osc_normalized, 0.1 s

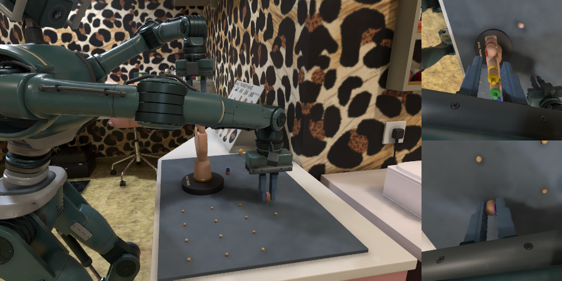R 597 -184 33, 0 0 -100, -100 2 0, 14. L 442 27 263, 1 -1 -100, 94 -34 1, 27. Base. Camera 355 -815 386, 14 95 -29, 99 -16 -3

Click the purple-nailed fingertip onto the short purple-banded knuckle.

[-0.055, 0.035, 0.118, 0.000, 0.000, 0.000, 1.00, 0.052, 0.049, -0.048, 0.003, -0.007, -0.051, 0.50, 0.000, 0.000, 0.000]
